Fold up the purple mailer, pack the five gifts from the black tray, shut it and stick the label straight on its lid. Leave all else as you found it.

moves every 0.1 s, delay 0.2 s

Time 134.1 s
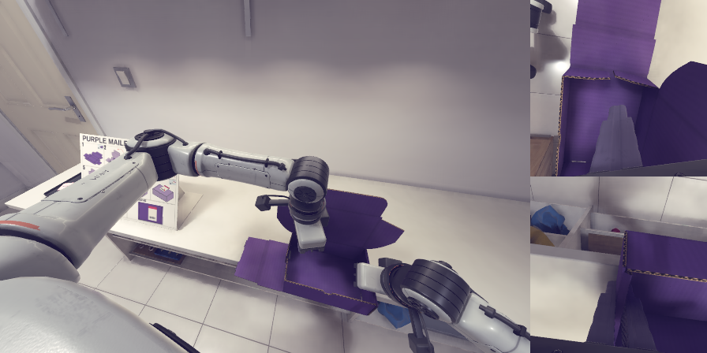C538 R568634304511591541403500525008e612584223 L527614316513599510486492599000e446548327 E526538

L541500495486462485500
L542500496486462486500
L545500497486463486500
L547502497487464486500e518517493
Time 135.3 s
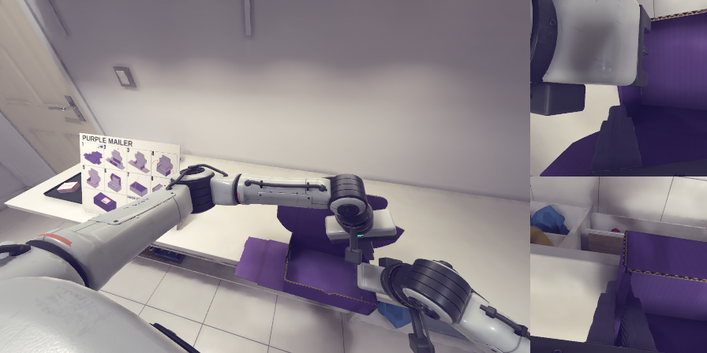C538 R568634304511591541403500525008e612584223 L570617312549587505414547522000e463566321 E526538

R500504500500500500506
R500506500
R500507500
hold
hold
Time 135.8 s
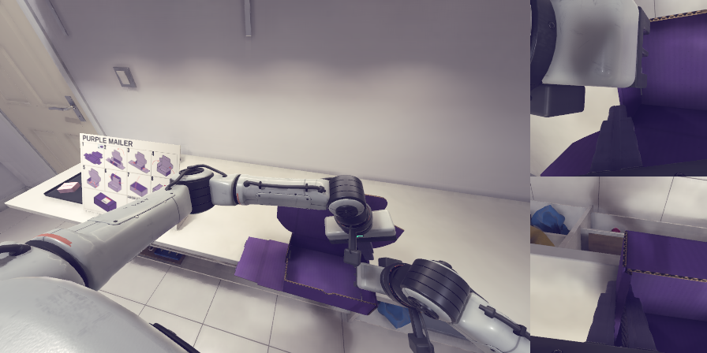C538 R568634304511590541403500525008e612584223 L570617312549587505415547522000e463566321 E526538

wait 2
L501506500
L501511500
L500515501
L500516501
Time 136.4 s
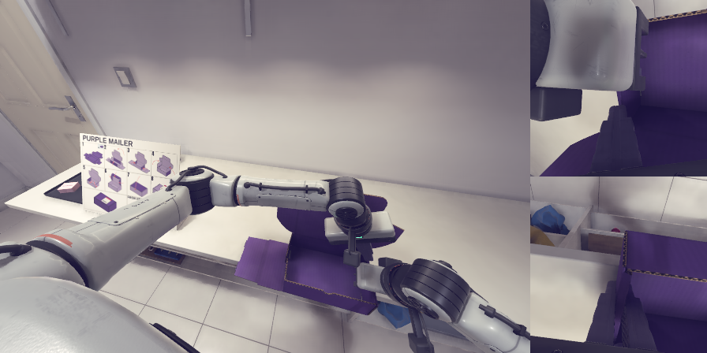C538 R568634304511591541403500525009e612584223 L570618312549587505414547522000e463567321 E526538

L500520501
L499524501
R499507500499500501506 L499524501
R499507500499500500500 L499525501
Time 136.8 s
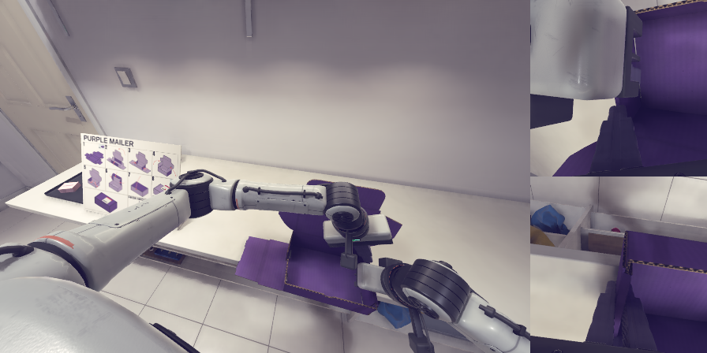C538 R569634305510590541403500525009e613584223 L571620313551586505416549522000e463569321 E526538

hold
hold
hold
hold
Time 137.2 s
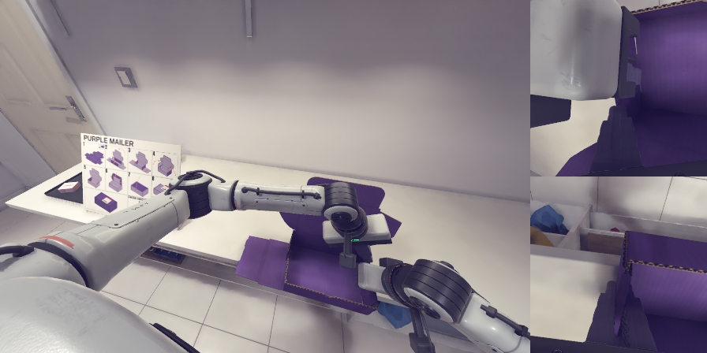C538 R569634305510590542403499525009e613584223 L571620313552585505416550523000e462569321 E526538

hold
hold
hold
R499506500
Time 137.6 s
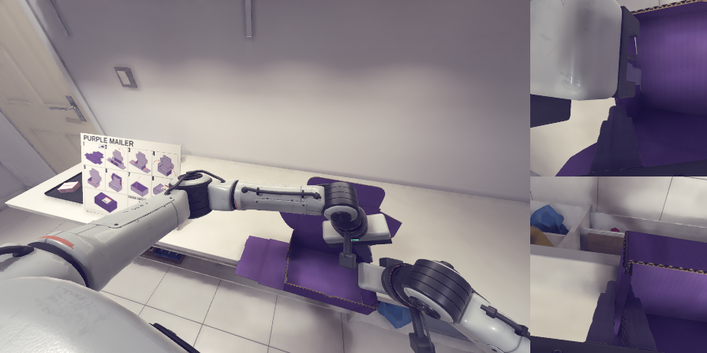C538 R569634305510590542403499525009e613584223 L571620313552585505416550523000e462569321 E526538

hold
R499506500499500500508
hold
hold
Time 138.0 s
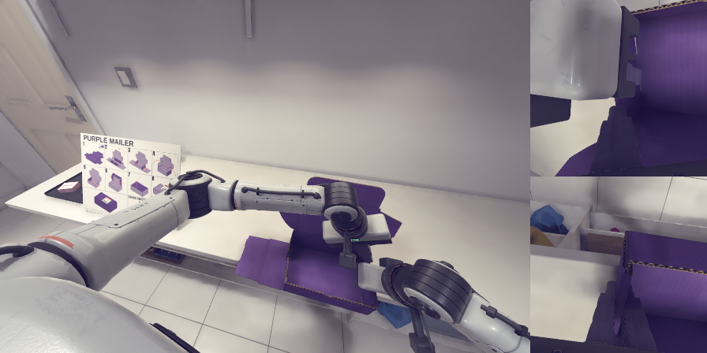C538 R569634305510590542403499525009e613584223 L571620313552585505416550523000e462569321 E526538

hold
hold
hold
hold
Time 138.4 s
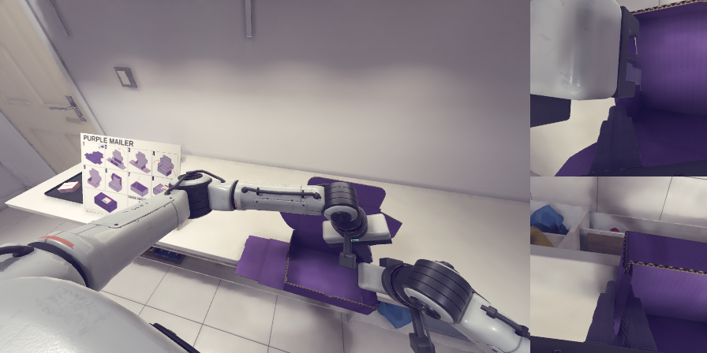C538 R569634305510590542403499525009e613584223 L571620313552585505416550523000e462569321 E526538

R499506500499500500508
hold
hold
hold
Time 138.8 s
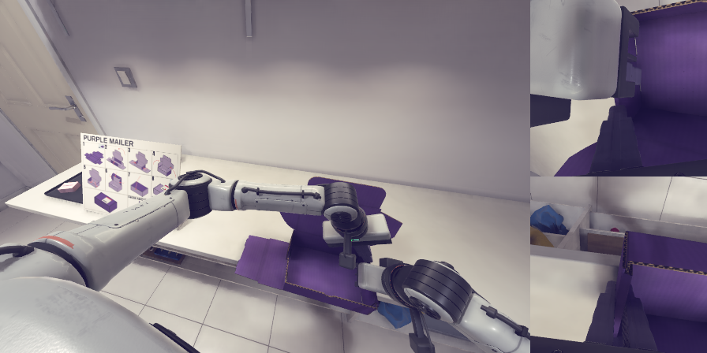C538 R569634305510590542403499525009e613584223 L571620313552585505416550523000e462569321 E526538

hold
hold
hold
hold
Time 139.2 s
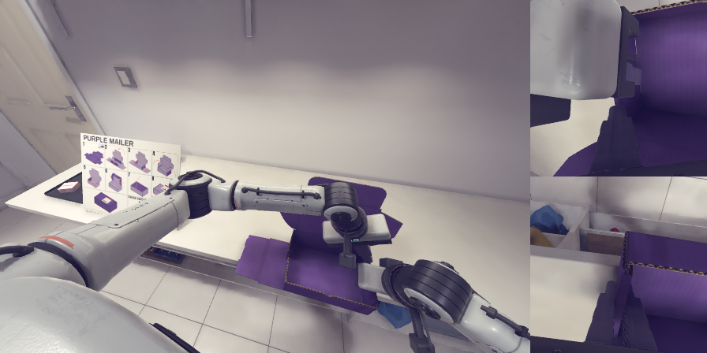C538 R569634305510590542403499525010e613584222 L571620313552585505416550523000e462569321 E526538

R499505500
L500524500
L502524500
hold
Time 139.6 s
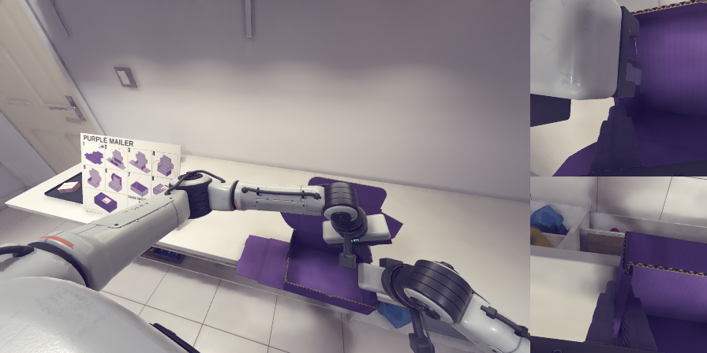C538 R569634305510590542403499525010e613584222 L571620313552585505416550523000e462569321 E526538

R499505500499500499508 L503525500
L503525500
R498505500499500499508 L503525500
L504526500
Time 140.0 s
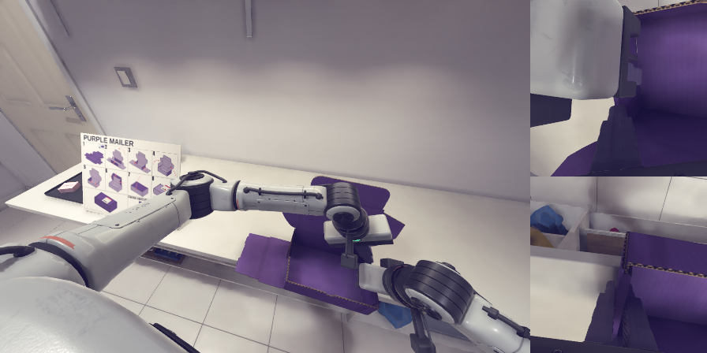C538 R569634305510590542403499525010e613584222 L571620313552586505416549523000e463569321 E526538

R497505500499499499508
R497505501499499499508
R497504501499500499508
hold
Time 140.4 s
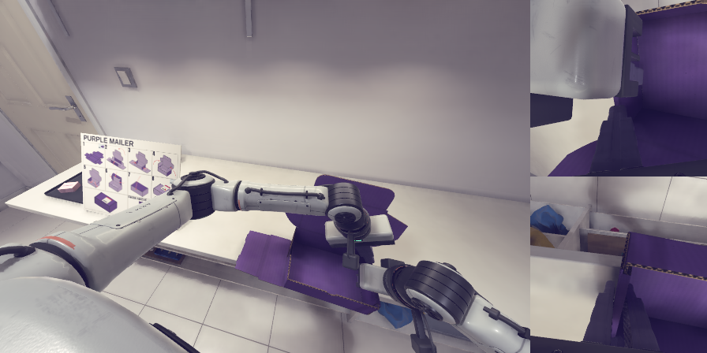C538 R570634305510590542403499525012e614584222 L572620313551586505416549523000e464569321 E526538

R496504501499499499508
hold
R496504501499499500508
L500524501
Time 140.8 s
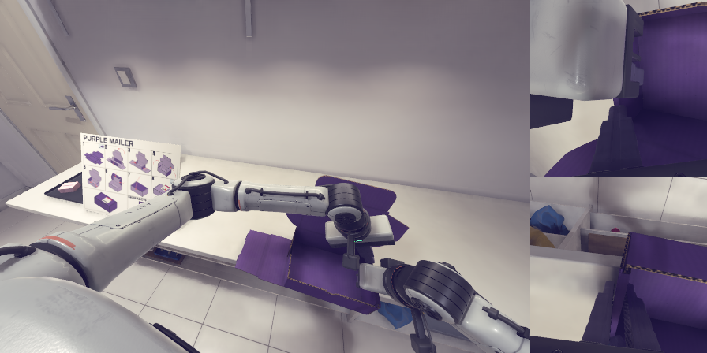C538 R570634305510590541403499525014e613584222 L572621313552586505416549523000e464569321 E526538

L498523501
L497522501
L497522501
L497521501
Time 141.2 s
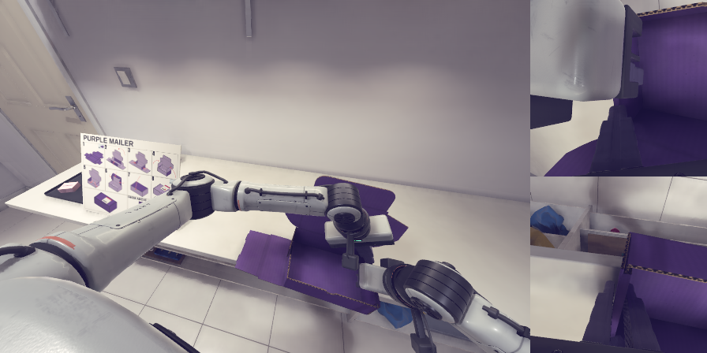C538 R569634305510591541403499525013e613584222 L572621313552585505416549523000e463569320 E526538

hold
R498504501499500500508
hold
R498503501
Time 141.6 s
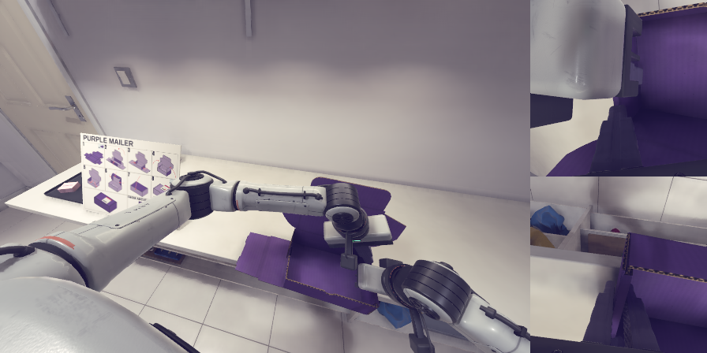C538 R569635305510591541403500525012e613584222 L571620313552585505416550523000e462569321 E526538

hold
hold
hold
hold
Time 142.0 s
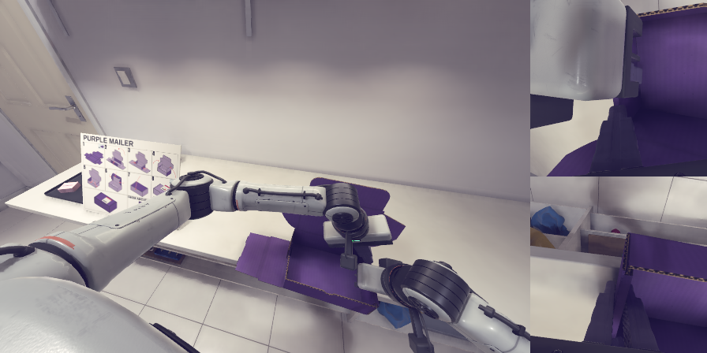C538 R569635305510591541403500525011e613584223 L571621313552585505416549523000e462569321 E526538

R498501501
R498499501500499500514
R498499501500499500513
hold
R498499501500500500500
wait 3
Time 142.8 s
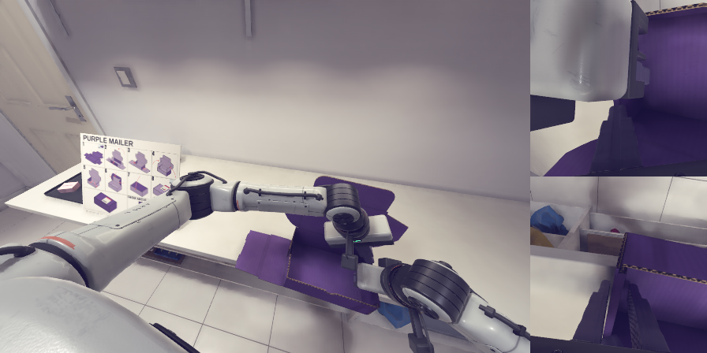C538 R568634305510591541403500525024e613584223 L572620312552585505416550522000e463569320 E526538

hold
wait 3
R502503502
hold
hold
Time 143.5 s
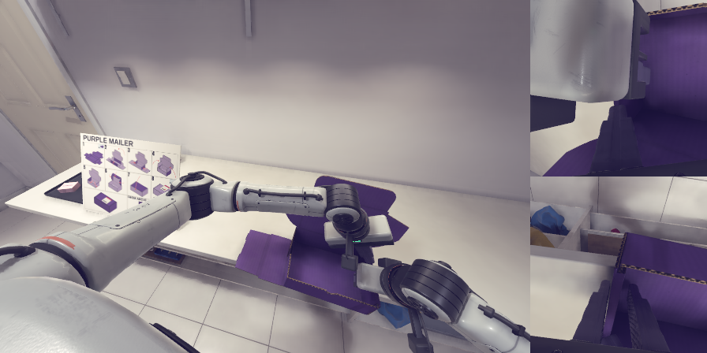C538 R568634305510591541403500525024e613584223 L572620312553585505417550522000e463570320 E526538

hold
L495517501
L495514501
L496509501
L498503500
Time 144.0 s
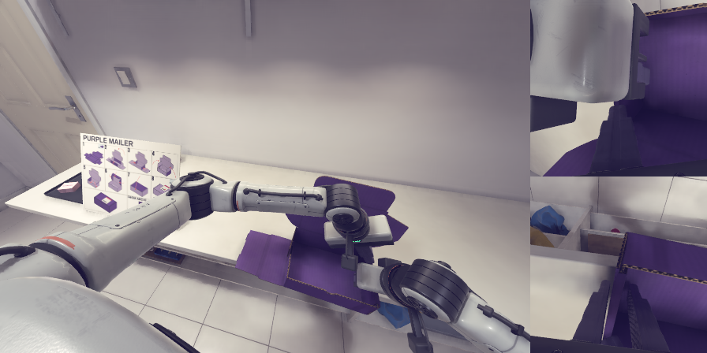C538 R568634305510591541403500525024e612584223 L571620312552585505416550522000e462569320 E526538

L499495500
L498488499
L498488499
hold
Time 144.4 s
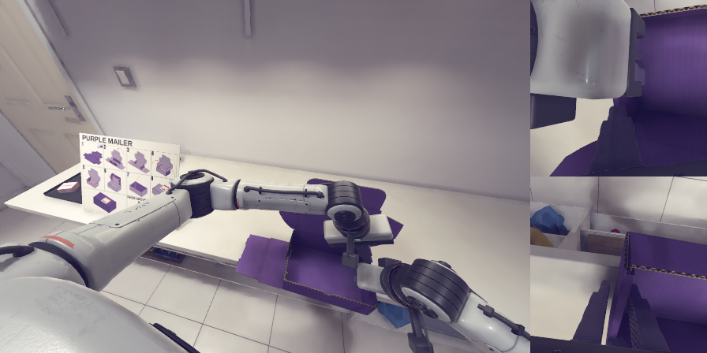C538 R568635304510591541403500525024e612584222 L570620312549587505415547522000e463568320 E526538

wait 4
L500501500
hold
L500501500
hold
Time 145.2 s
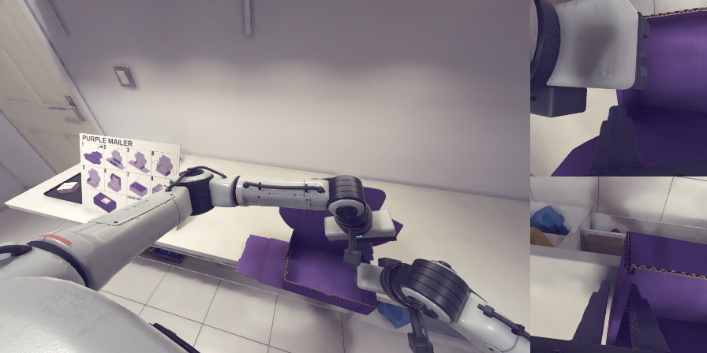C538 R568635304510591541403500525024e612584222 L569617312549587505414547522000e463567321 E526538

hold
R500500500500500500493 L477493502e478494507
L453485504499500499514
R499499500 L444486505498500497510
L444493505498501496518
R500500500500500500493 L444497506498501496500
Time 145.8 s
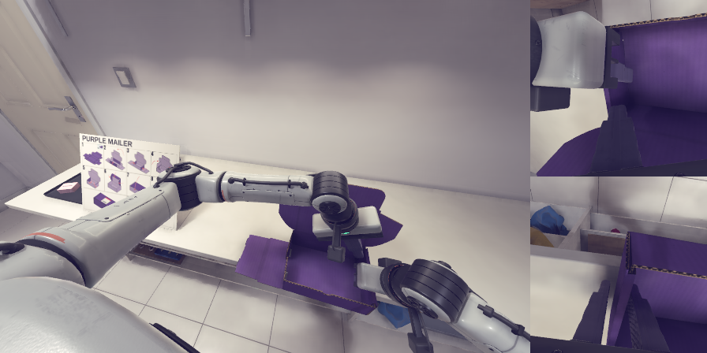C538 R568635304510591541403500525024e612584222 L559614313550587505415548522000e452565323 E526538

L443499506497501497510e432493489
R500500500500500500497 L443501509497501497500e433489483
L444503512498501497520e434488476
L445504512498501497500e439484471
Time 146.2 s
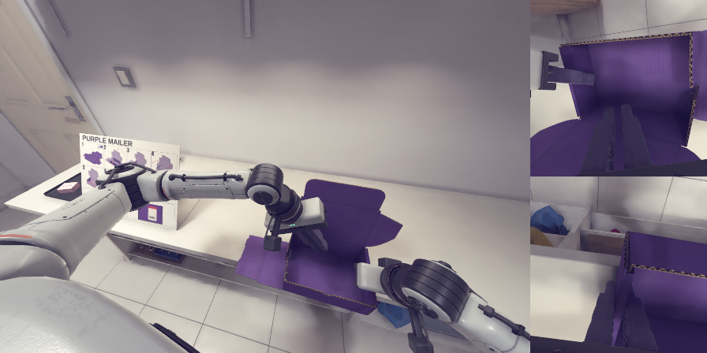C538 R568634304510591541403500525011e612584222 L534611315555583502418554521010e423565321 E526538

L449504511498501497500e448480470
R500501500500500500497 L469503507
L490501502
hold
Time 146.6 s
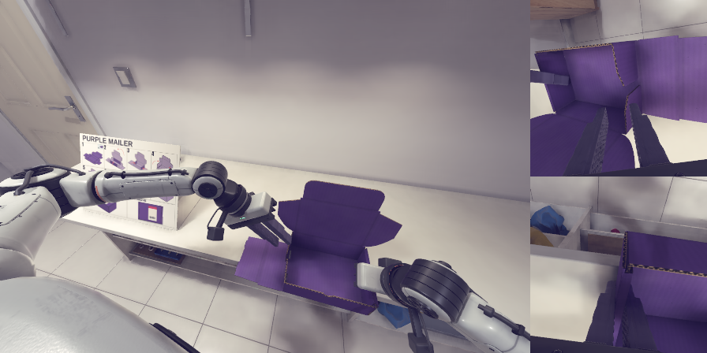C538 R568635304510591541403500525009e612584222 L510613320560580499422559520030e396558308 E526538

hold
R500500500 L478507499498500496489
L455515497495502492482
L448520495495503491500
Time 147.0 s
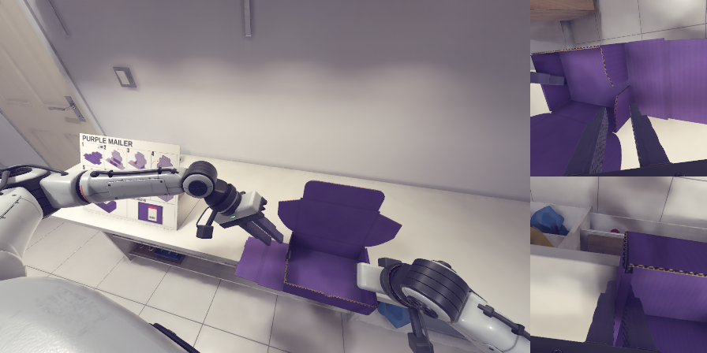C538 R568635304510591541403500525009e612584222 L508613321560580499422559520030e394557307 E526538

L452523494495503493500
L456530491495504497500
L460535488495505499500
L470535489496504500500
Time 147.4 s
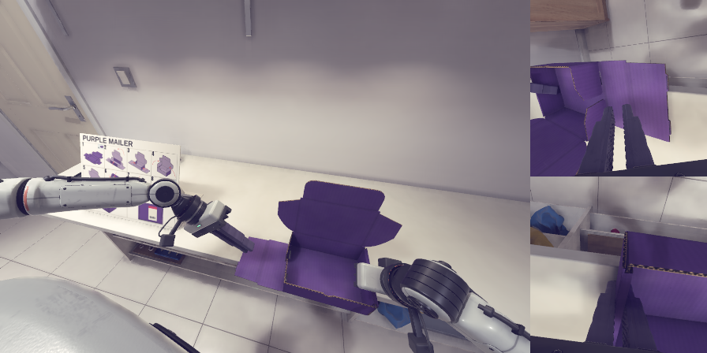C538 R568635304510591541403500525009e612584222 L487621319569572491430569518012e379547291 E526538

L481534493497503500500
L491533496
L500529498
L515516496
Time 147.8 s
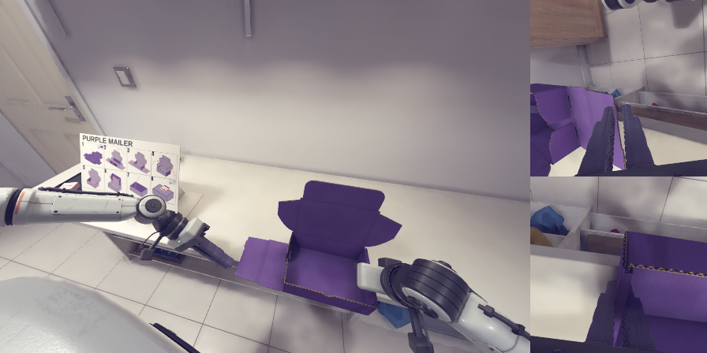C538 R568635304510591541403500525009e612584222 L473637314569570483432571517012e377547289 E526538

L527500494501500501503
L524478497
L517460503500500500519
L520455510
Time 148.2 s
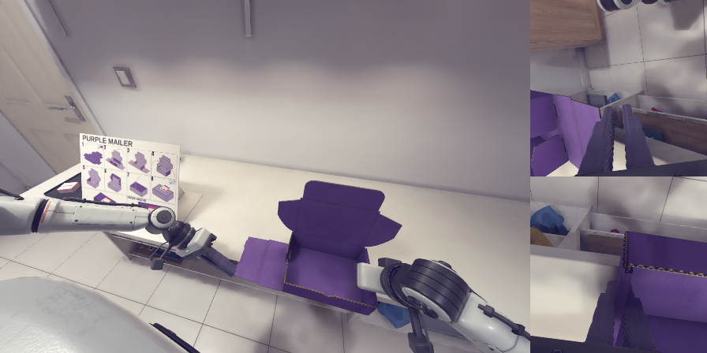C538 R569635304511591541403500525009e612584222 L479644313568571482431571518011e380553292 E526538

L526456516500500500522
L533458516
L534462513e515505519
Re502497501 L521476508
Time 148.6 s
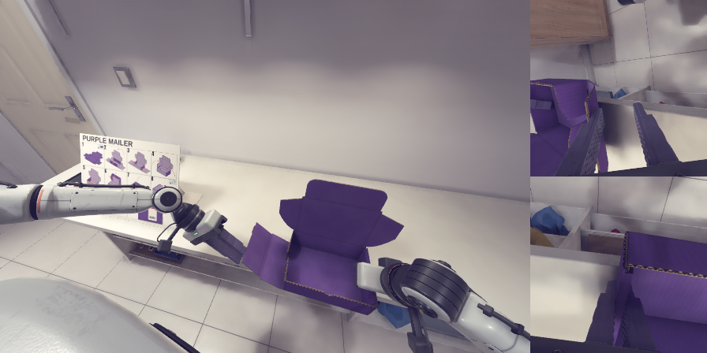C538 R569635305510591541403500526009e612584222 L488626317568571482431570518051e381550294 E526538

L507492503
hold
L500500500
hold
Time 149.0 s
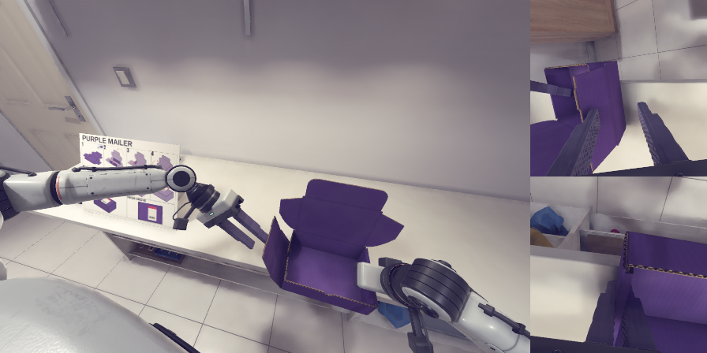C538 R568634304510591541403499525009e612583223 L497615320568571482431570518052e385552299 E526538

hold
L521496497500500500512
L542494494500500500510
L546500492
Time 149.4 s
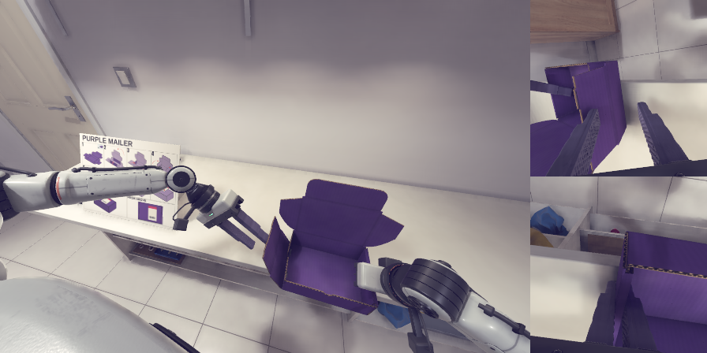C538 R568634304510591541403499525009e613583223 L498615320568571483431570518052e385552299 E526538

L538509491501499501490
L527517491504497506500
L516522492509495512488
L506522495515494517500
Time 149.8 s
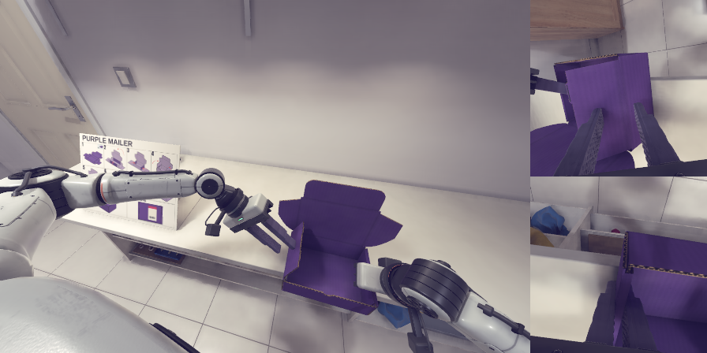C538 R568634304510591541403500525009e612583223 L516617317567573484430569518042e397559309 E526538

L500522498518492520496
L499519500519493521500
L500518500519495523500
L500518500519496524500
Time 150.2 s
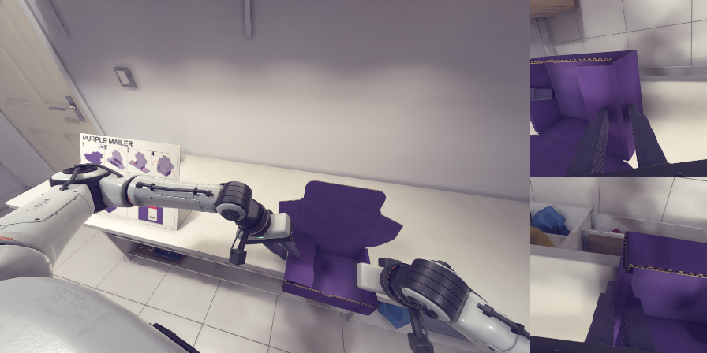C538 R569635304511591541403500525009e613583223 L519624315546588509413543523027e411562317 E526538

L501519500518497522506
L501520499513499516500e550508502
L502521499508500508500e528507498
L500514500504500504500
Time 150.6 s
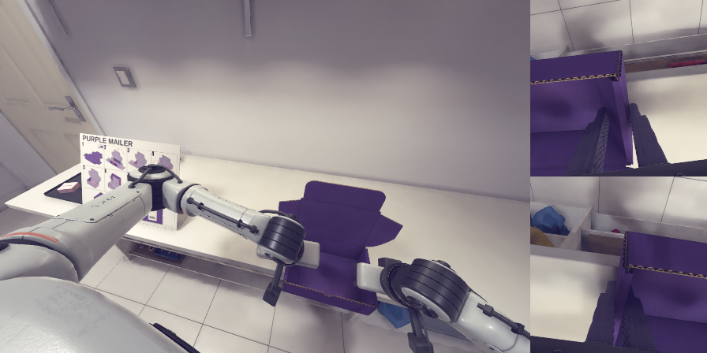C538 R568634304511591541403500525009e612583223 L520630315515592537403506525032e439566323 E526538

L499507500500501501486
L497503501
L494501501499500500490
L493500502500499501466
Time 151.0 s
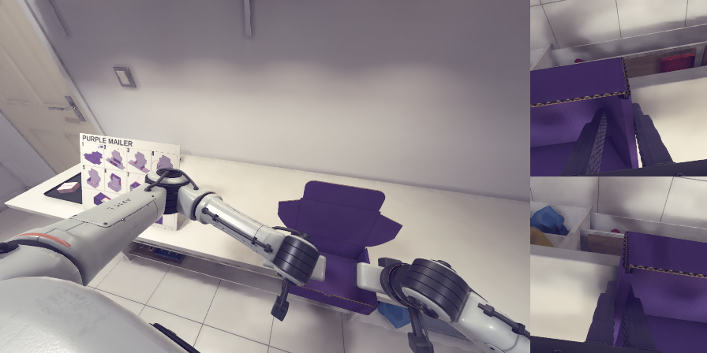C538 R568634304510591541403500525009e612583223 L520634315511590541403500525034e447568323 E526538

L494500502
L496500501500500500500
hold
hold
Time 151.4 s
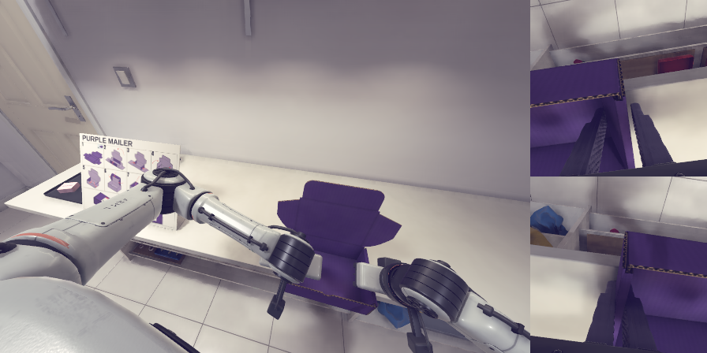C538 R568634305510591541403499524009e612583223 L518634316511591541403500525030e445568323 E526538

hold
hold
hold
hold
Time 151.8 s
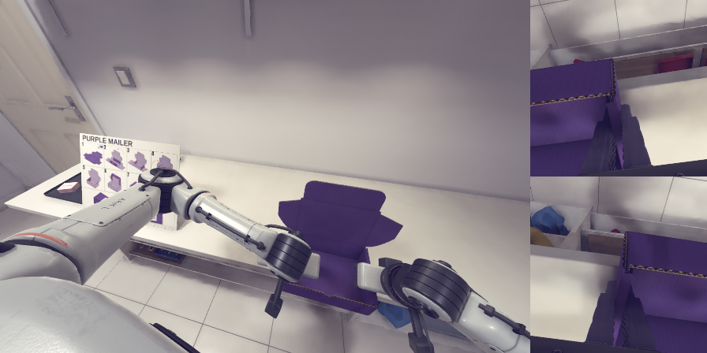C538 R568634304510591541403500525009e613583223 L517634316510591541403500525008e443568323 E526538

hold
L501503499500500500508
L501505499
L501506499
L501505499499500500508
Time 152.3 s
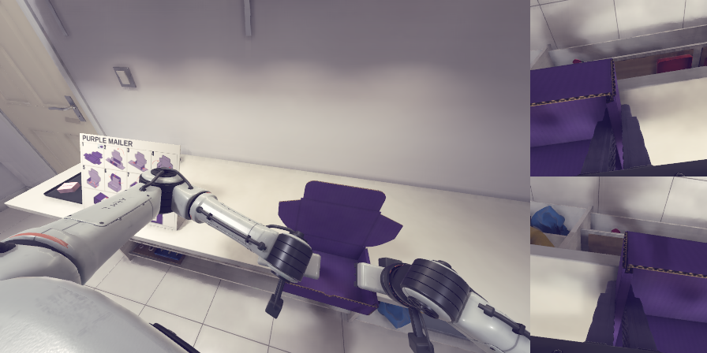C538 R569634304510591541403500525009e613583223 L517634316510590541403500525008e444568323 E526538

hold
L501505499500500500508
hold
hold
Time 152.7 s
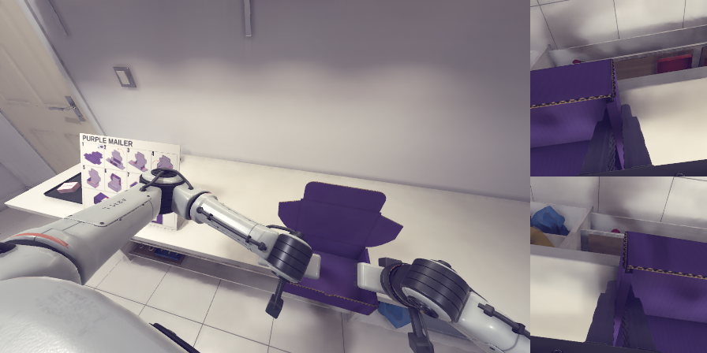C538 R569634304510591541403500525009e613583223 L517634316510591541403499525009e444568323 E526538

hold
R499500500500500500515
hold
hold
hold
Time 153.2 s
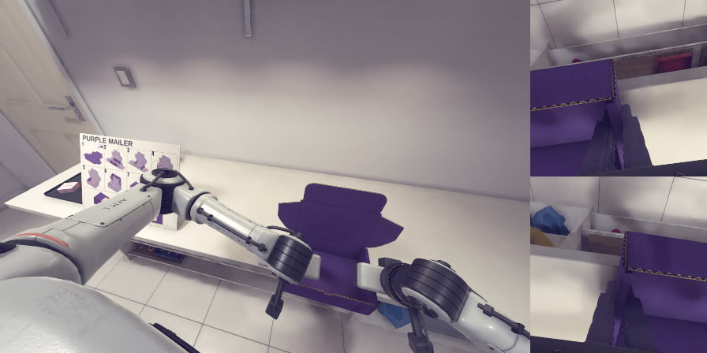C538 R569634304511591541403500525009e613583223 L517634316510590542403499525009e444568323 E526538

hold
L500504499
R501498500500500500504
R502484500
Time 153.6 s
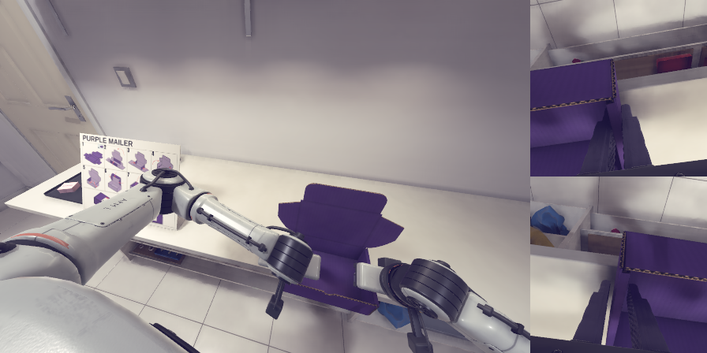C538 R568634304510591541403500525024e613583223 L517634316510590542403499525009e444568323 E526538

R503468500
R503459500
R500457501500500500494
R493465505
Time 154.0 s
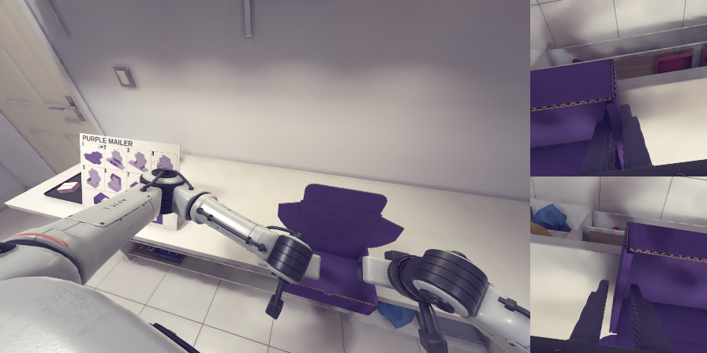C538 R569625304510591541403500525028e614581224 L517634316510590542403499525009e444568323 E526538

R485476510499500502479
R470488517497499512500
R457496523495498522495e485504519
R451502524494497524500
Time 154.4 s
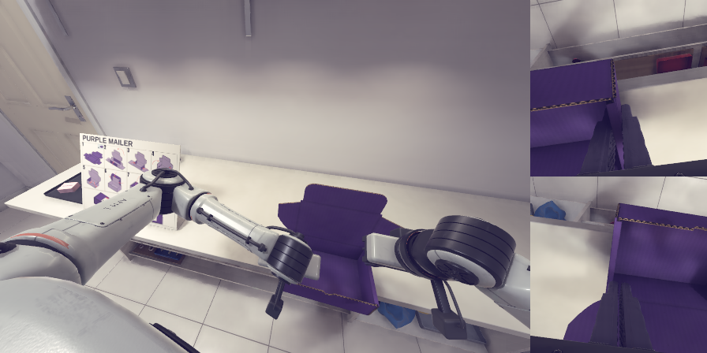C538 R564611307507591540403496524004e613576232 L517634316510590542403499525009e444568323 E526538

R450504523495497523500
R449506521496497521500
R449507521496498519500
R449510519498499512500
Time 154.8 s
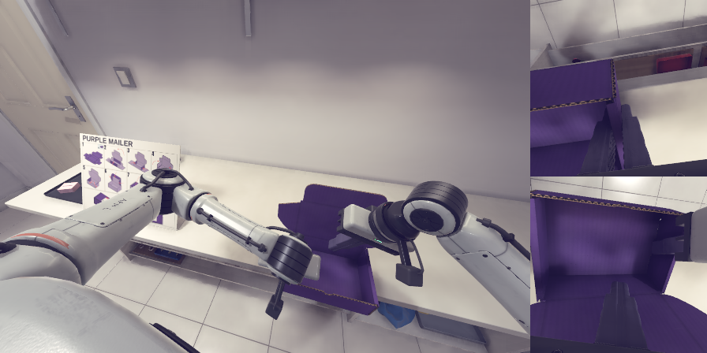C538 R542612317473591531409465522000e604580241 L517634316510590542403499525009e444568323 E526538

R453513515
R471514508501500501500
R491515503
R500516501
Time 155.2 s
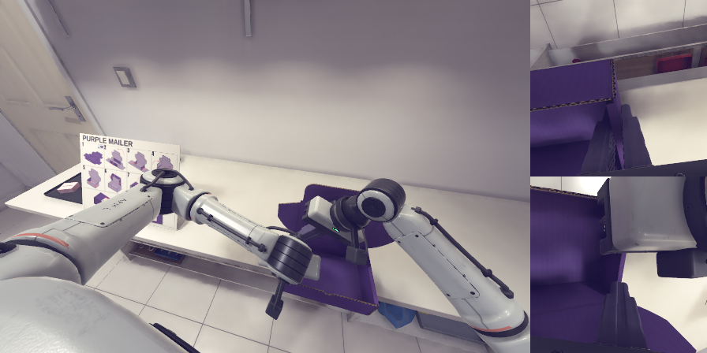C538 R521616324459587528414453522000e591584249 L518634316510590542403499525009e444568323 E526538

R501516500
R501516500
R501521500
R501522500 L501503499499500500508
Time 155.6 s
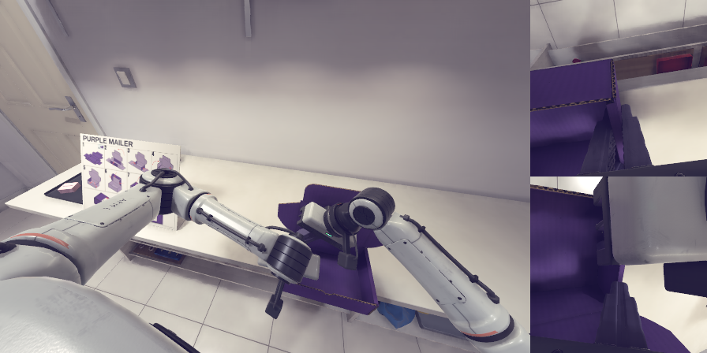C538 R520620325458586529415452521000e590587248 L517635317510590542403500525010e444568323 E526538

hold
L501503499
hold
hold
hold
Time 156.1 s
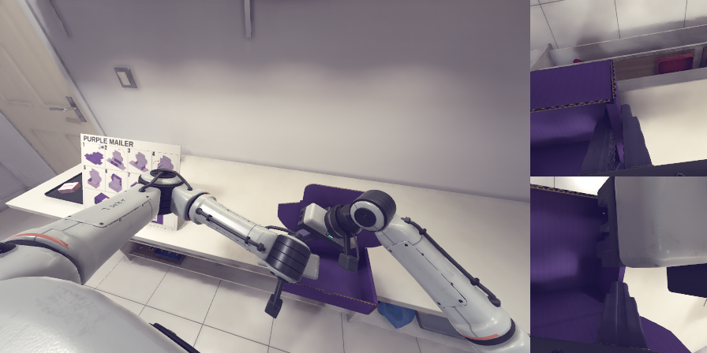C538 R520621325457585529416450520000e590588248 L517635317511590542403500525009e443569323 E526538

hold
R502515500 L501503499499500501504
R502507500
R502496499
R506484497
R525476490 L500502500
